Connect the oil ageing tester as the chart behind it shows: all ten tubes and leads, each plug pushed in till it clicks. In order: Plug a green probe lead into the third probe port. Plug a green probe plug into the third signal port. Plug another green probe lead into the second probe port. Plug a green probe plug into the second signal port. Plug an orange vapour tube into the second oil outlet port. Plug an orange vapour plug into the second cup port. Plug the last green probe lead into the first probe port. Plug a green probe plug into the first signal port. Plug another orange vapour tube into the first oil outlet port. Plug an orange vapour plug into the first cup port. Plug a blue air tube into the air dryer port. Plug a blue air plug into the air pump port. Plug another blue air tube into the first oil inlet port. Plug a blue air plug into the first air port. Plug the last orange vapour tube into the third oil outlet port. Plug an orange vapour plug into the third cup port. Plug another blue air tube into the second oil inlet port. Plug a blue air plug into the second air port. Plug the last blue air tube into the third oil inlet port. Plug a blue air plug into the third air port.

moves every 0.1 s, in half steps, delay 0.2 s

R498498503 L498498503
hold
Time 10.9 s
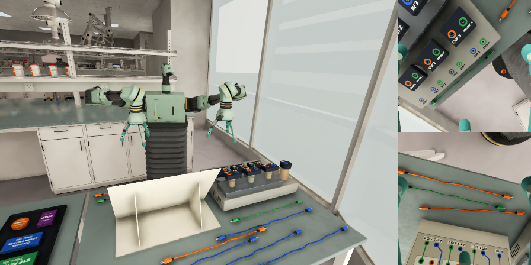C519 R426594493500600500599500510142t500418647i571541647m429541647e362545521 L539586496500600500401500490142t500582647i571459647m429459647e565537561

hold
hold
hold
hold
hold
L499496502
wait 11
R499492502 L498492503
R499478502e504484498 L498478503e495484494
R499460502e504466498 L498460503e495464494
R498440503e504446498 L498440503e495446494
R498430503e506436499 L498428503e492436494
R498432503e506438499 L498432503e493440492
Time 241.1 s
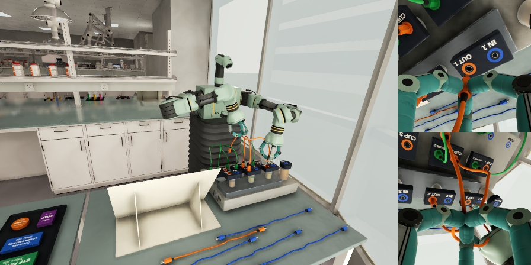C519 R562582488541591508589458518000t500492633i507504633m495505632e471549482 L596611477486599496595514528008t500513632i510495631m489494631e644562537

L500514503
L500512503
L500512503
L500512503
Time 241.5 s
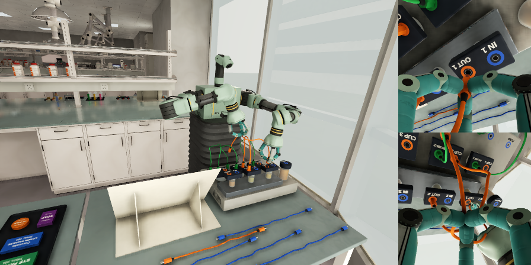C519 R562582488541591508589458518000t500492633i507504633m495505632e471549482 L596614478487599496595514528008t500513632i510495631m489494631e644564537

L500512503
L500510503
hold
hold
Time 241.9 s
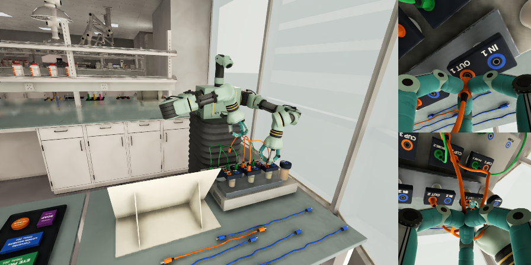C519 R562582488541591508589458518000t500492633i507504633m495505632e471549482 L596616478487599496595514528008t500513632i510495631m489494631e644565538

hold
L500510503
L500518503
L500524503
R500498503 L500526503
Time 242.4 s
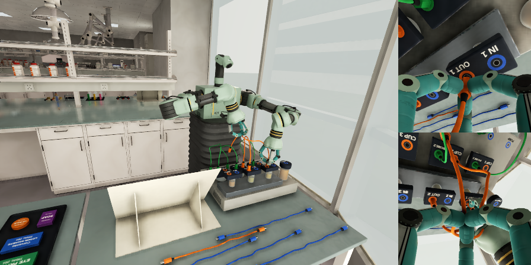C519 R562582488541591508589458518000t500492633i507504633m495505632e471549482 L596616478487599496595514528008t500512632i510495631m489494631e644566538

L499524504
hold
L500508503
L499502504
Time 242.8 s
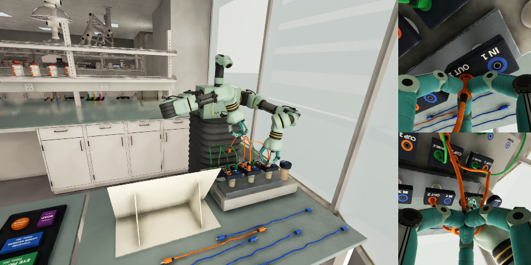C519 R562582488541591508589458518000t500492633i507504633m495505632e471549482 L596618477487599496595514528008t500512631i510495631m489494631e644567538

L499500504
hold
hold
Lt500485488i480508485m520511483
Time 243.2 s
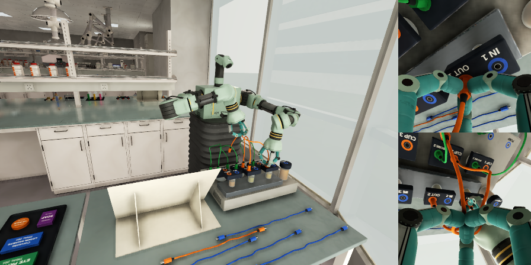C519 R562582488541591508589458518000t500492633i507504633m495505632e471549482 L596618477487599496595514528008t500512631i510495631m489494631e644567538

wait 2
L499500504t500492494i489504493m511506492
L499498504t500501500i499500500m501500500
Lt500502500i501499500m499499500
L500496503t500503500i502499500m498499500
L500492503t500504500i503498500m497498500
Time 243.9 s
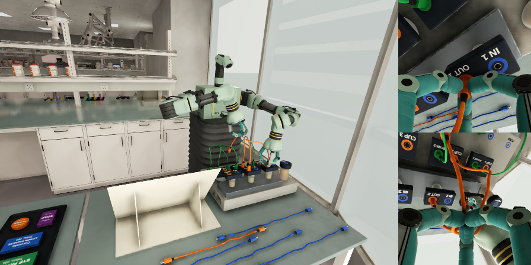C519 R562582488541591508589458518000t500492633i507504633m495505632e471549482 L596618477487599496595514528010t500514632i511494632m488493632e644567538

L502484504t500504500i505497500m496497500
L506470505t500504500i505497500
L515456507t500502501i504498501
L533446513
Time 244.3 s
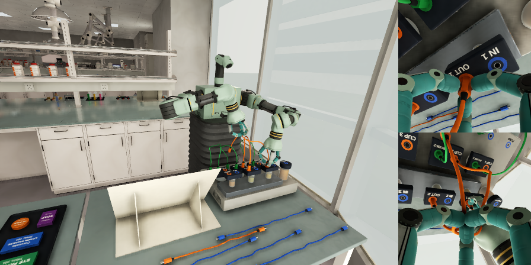C519 R562582488541591508589458518000t500492633i507504633m495505632e471549482 L597617478487599496595514528020t500518632i515492632m484491632e644566538

L548440517m500500501
L551428519
R502498504 L545412517500500503500
R505496504 L530390513498500506500
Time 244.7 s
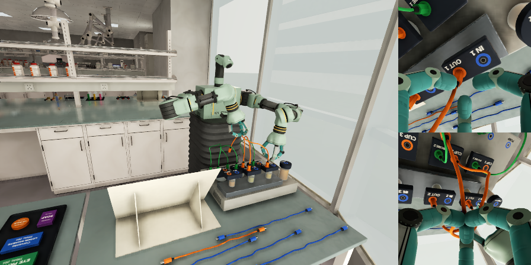C519 R562582488541591508589458518000t500492633i507504633m495505632e470549482 L603608479487599496595514528023t500519633i517491632m483490633e649560540

R509494505 L517374511497500513500
R520490507 L508374519494500518500
R531486512 L505390539493500522500
R545482517 L508426575492500527500
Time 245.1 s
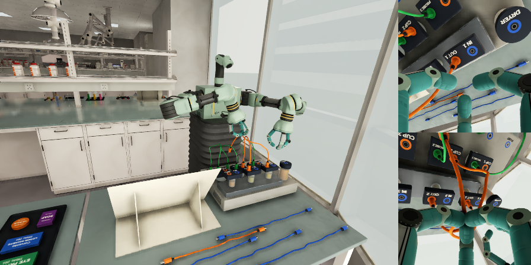C519 R563581488541591508589458518000t500492633i507504633m495505632e472548481 L607590481482598495594519528023t500519633i517491632m483490633e652549543

R558478520 L512458605492500530500
R570476524 L517486629491500531500
R576474526 L517498642492500534500
R580472527 L516502643493500532500e570584619
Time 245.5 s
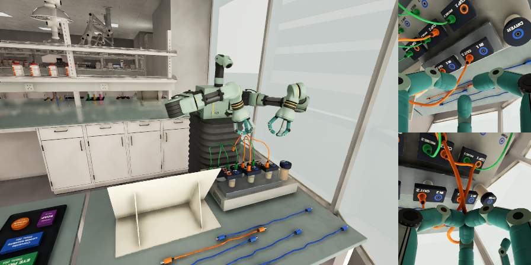C519 R573578491541591508589458518000t500492633i507504633m495505632e480546480 L608580497465593489589537527023t500519633i517491632m483490633e663552555

R579470525 L514504637492500530500e559574621
R580470524 L509502610495500524500
R579470523 L505502579497500518500
R577470524 L500500546
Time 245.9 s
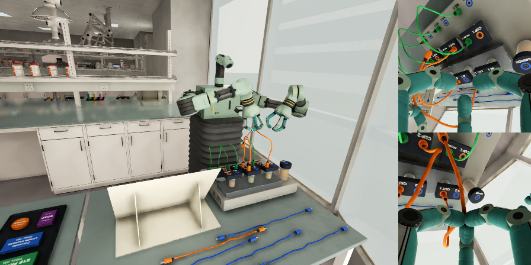C519 R585574494541591508589458518000t500492633i507504633m495505632e494542480 L610581516452587485583550525023t500519633i517491632m483490633e674564574

R576472523
R571474522
R567474521
R558476520501498498500
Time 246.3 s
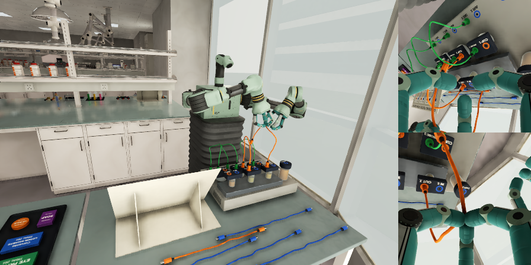C519 R597570498541591508589458518000t500492633i507504633m495505632e507538482 L610581521448584485580554525023t500519633i517491632m483490633e675566580

R548480517
R533484513
R520488507
R509492505
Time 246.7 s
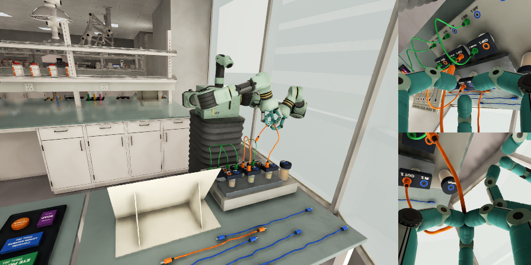C519 R606567500541591509589458518000t500492633i507504633m496505632e516536485 L610581521448584485580554525023t500519633i517491632m483490633e675566580

hold
hold
hold
hold
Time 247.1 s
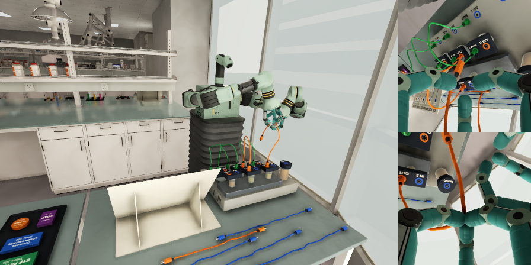C519 R608567501541591509589458518000t500492633i507504633m496505632e518535486 L610581521448584485581554525023t500519633i517491632m483490633e675566580

hold
R493498502 L496498502499500502500
L494498501
hold
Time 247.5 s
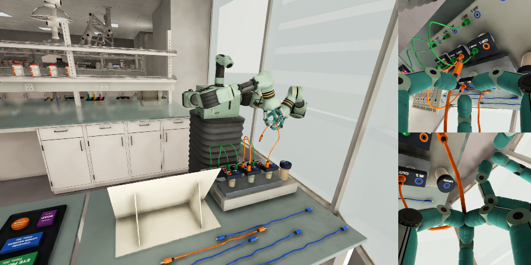C519 R608567501541591509589458518000t500492633i507504633m496505632e518535486 L610581521448584485580554525023t500519633i517491632m483490633e675566580

R494498501
hold
hold
hold
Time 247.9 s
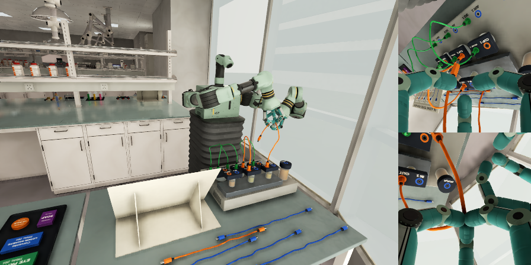C519 R607567501541591509589458518000t500492633i507504633m496505632e517535486 L610581521448584485580555525023t500519633i517491632m483490633e675567580

hold
hold
hold
hold
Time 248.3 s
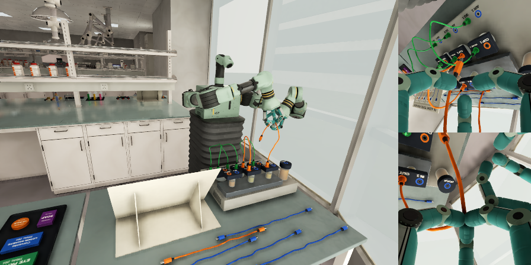C519 R607567501541591509589458518000t500492633i507504633m496505632e517535486 L610581521448584485580555525023t500519633i517491632m483490633e675567580

hold
hold
hold
hold
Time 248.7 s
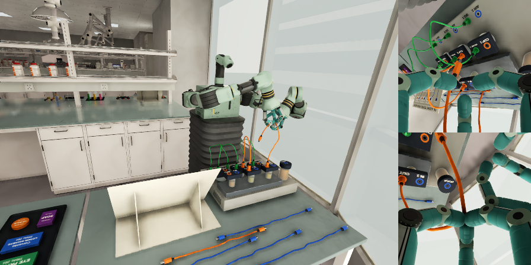C519 R607567501541591509589458518000t500492633i507504633m496505632e517535486 L610581521448584485580555525023t500519633i517491632m483490633e675567580

hold
hold
hold
hold
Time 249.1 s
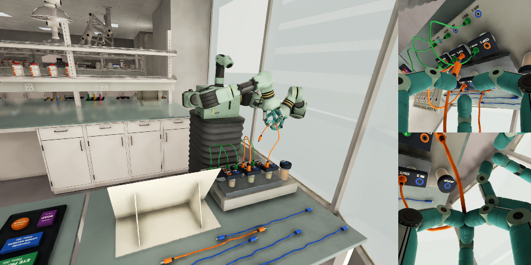C519 R607567501541591509589458518000t500492633i507504633m496505632e517535486 L610581521448584484580555525023t500519633i517491632m483490633e675567580

hold
hold
hold
hold
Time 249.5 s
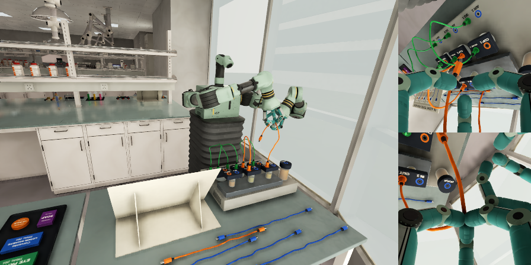C519 R607567501541591509589458518000t500492633i507504633m496505632e517535486 L610581521448584484580555525023t500519633i517491632m483490633e675567580

hold
hold
hold
hold
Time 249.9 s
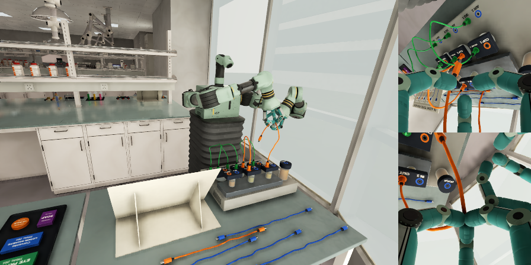C519 R607567501541591509589458518000t500492633i507504633m496505632e517535486 L610581521448584484580555525023t500519633i517491632m483490633e675567580

hold
hold
hold
hold
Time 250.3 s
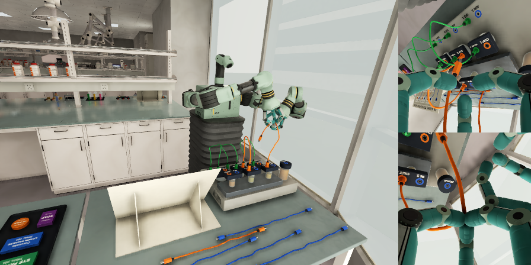C519 R607567501541591509589458518000t500492633i507504633m496505632e517535486 L610581521448584484580555525023t500519633i517491632m483490633e675567580

hold
L490504497502500501500t500508500i506496500m493496500
L479512491505500504500
L462526481510500510500
L448538473515500514500
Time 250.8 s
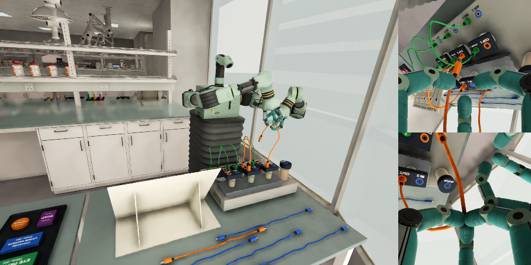C519 R607567501541591509589458518000t500492633i507504633m496505632e517535486 L609582521447584485580555525033t500525633i521488632m479488633e675567579

L442546470516500515500i501499500
L441548472515500514500
L446544481
L455538490
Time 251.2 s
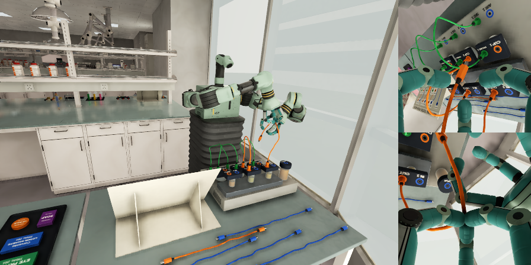C519 R607567500541591509589458518000t500492633i507504633m496505632e517535486 L600590516440580493575559530038t500527633i523487633m476486633e671574573

L465528496
L476520499
hold
L493504500
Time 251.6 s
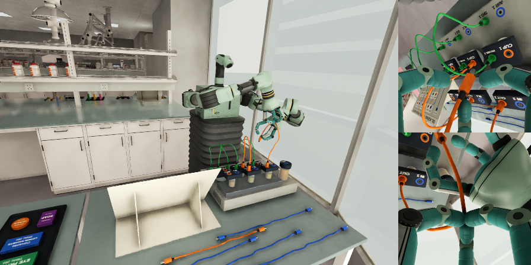C519 R607567501541591509589458518000t500492633i507504633m496505632e517535486 L595595515439579493574560531038t500527633i523486633m476486633e668578570

hold
hold
L496496502t500495500i496502500m504502500
L495496504t500494500i496503500m505503500
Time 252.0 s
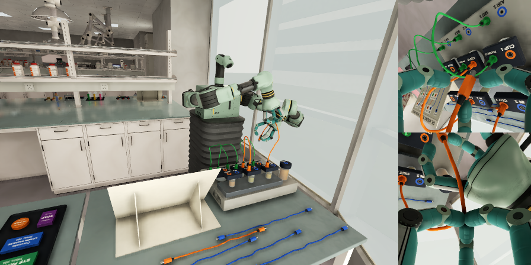C519 R607567501541591509589458518000t500492633i507504633m496505632e517535486 L594595515439579493574560531038t500527633i523487633m477486633e668579569

Li496503500
L495496504t500497500i496503500m505503500
Lt500497500i496502500m505503500
Lt500497500i496502500m505503500
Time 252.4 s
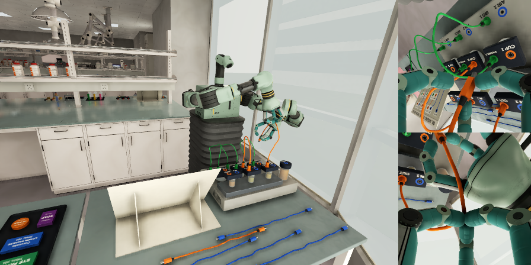C519 R607567501541591509589458518000t500492633i507504633m496505632e517535486 L594595515439579493574560531027t500521633i519490633m482489633e668579569

Lt500496500i495502500m505503500
Lt500496500i496502500m505503500
Lt500496500i496503500m505503500
Lt500496500i496503500m505503500
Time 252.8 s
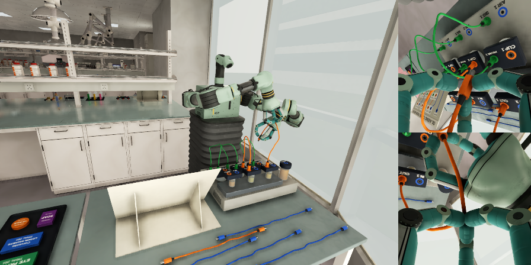C519 R607567501541591509589458518000t500492633i507504633m496505632e517535486 L594595515439579493574560531015t500517633i514492633m487493633e667579569

Lt500500499i499500500m501501499
Lt500495495i491504493m509505492
Lt500488491i483509486m517510484
Lt500484489i479511480m522512479
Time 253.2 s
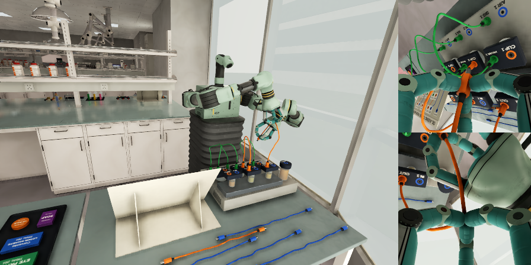C519 R607567501541591509589458518000t500492633i507504633m496505632e517535486 L594595515439579493574560531011t500515632i512494633m489494633e667579569

Li480511482m520511482
Lt500486490m519511483
hold
Lt500487490i480510483m517510485
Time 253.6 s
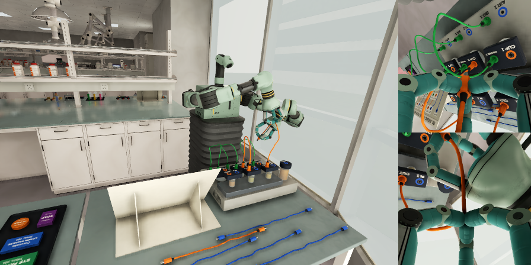C519 R607567501541591509589458518000t500492633i507504633m496505632e517535486 L594595515439579493574560531008t500513631i512494632m491495631e667579569

Lt500488491i482509485m516509487
Lt500491493i484507488m513508490
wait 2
Rm519486479
hold
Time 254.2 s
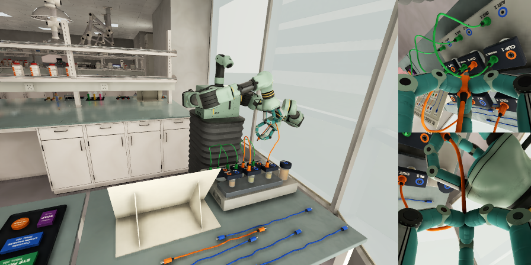C519 R607567501541591509589458518000t500492633i507504633m496505632e517535486 L594595515439579493574560531008t500513632i512494632m491495631e667579569

hold
hold
hold
hold
hold
hold
hold
Lm513507491
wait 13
Li483506487m512507491
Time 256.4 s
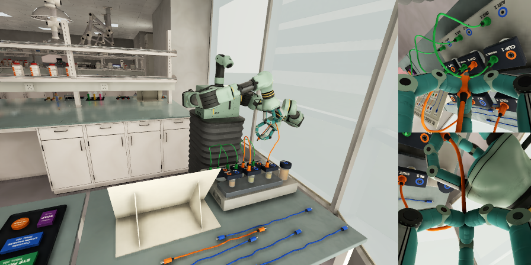C519 R607567501541591509589458518000t500492633i507504633m496505632e517535486 L594595515439579493574560531008t500513631i511494632m491495631e667579569

hold
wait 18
Li483507486m512507492
hold
hold
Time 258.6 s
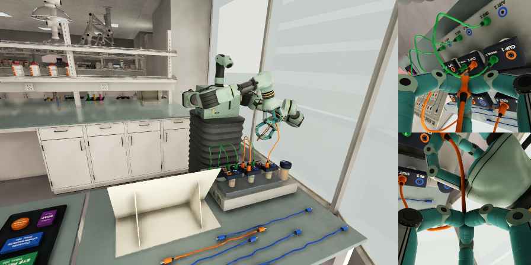C519 R607567501541591509589458518000t500492633i507504633m496505632e517535486 L594595515439579493574560531008t500513631i511494632m491495631e667579569

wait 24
Rt500515487i481489481m517488481 Li482506485m512506492
Rt500503494i493496491m505495492
Rt500489499i508505499m490503499
Rt500484500i513508500m484507500
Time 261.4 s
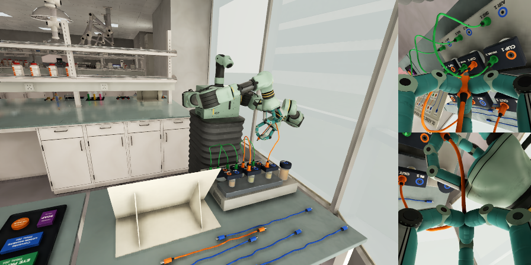C519 R607567501541591509589458518000t500492633i507504633m495505632e517535486 L594595515439579493574560531008t500513631i511494631m491495632e667579569

Rt500484502i515510502m482508502
Rt500492501i509505502m490505502 Lt500489493i484509488m516509487
Rt500499500
Rm500500501
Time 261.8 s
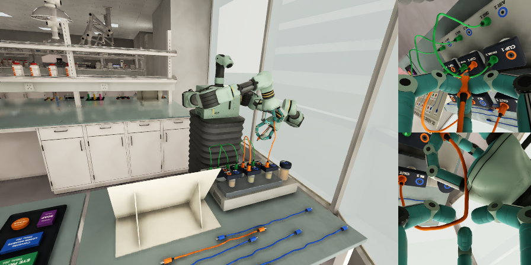C519 R607567501541591509589458518033t500475633i521512633m479512632e517535486 L594595515439579493574560531008t500513631i511494631m491495632e667579569

hold
Ri499500500
hold
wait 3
R494496501
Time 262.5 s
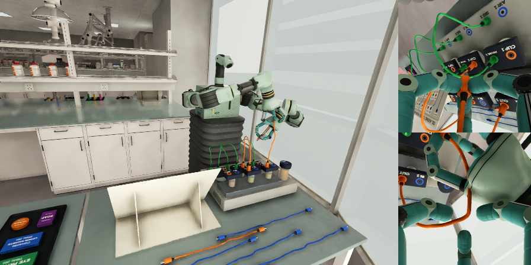C519 R607567501541591509589458518032t500476633i520512633m479512633e517535486 L594595515439579493574560531008t500513632i511494632m491495632e667579569

R487494500
R477490497
R464486495
R455486493498500506500
R450486492496498512500
R450492492495498524500
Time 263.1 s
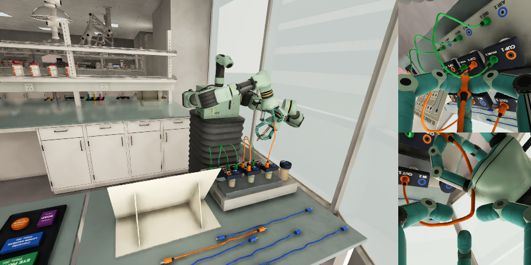C519 R604566500541591509589458518032t500476633i520512633m479512633e513534485 L594595515439579493574560531008t500513632i511494632m491495632e667579569

R452496493493496532500
R456500494490494540500
R459502494488494541500
R464500495491494538500
